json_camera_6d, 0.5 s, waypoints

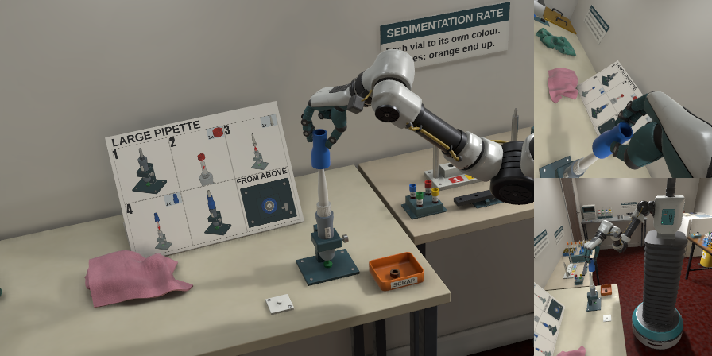R 107 -80 1666, -14 76 63, -84 -44 34, 21, tips 15 27 124, 24 64 125, 6 63 125, -10 43 56, -21 41 51. Base. Camera 1910, -10 -86 -50
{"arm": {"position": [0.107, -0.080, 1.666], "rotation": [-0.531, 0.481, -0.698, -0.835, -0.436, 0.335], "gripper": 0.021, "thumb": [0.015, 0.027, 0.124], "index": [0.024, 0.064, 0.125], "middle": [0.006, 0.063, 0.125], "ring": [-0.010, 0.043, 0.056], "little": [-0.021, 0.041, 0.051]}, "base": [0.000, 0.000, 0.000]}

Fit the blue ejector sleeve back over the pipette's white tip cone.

{"arm": {"position": [0.108, -0.082, 1.685], "rotation": [-0.532, 0.479, -0.698, -0.834, -0.440, 0.333], "gripper": 0.006, "thumb": [0.018, 0.058, 0.112], "index": [0.022, 0.052, 0.121], "middle": [0.006, 0.048, 0.118], "ring": [-0.010, 0.044, 0.056], "little": [-0.021, 0.041, 0.051]}, "base": [0.000, 0.000, -0.001]}
